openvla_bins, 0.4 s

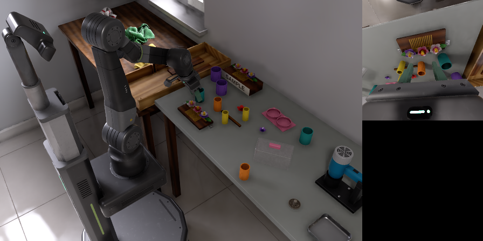R 65 -112 1489, 32 58 75, -47 -59 66, 50. Base. Camera 1068, -5 -73 -69

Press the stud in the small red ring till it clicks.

130 138 139 130 167 165 111 128 128 128
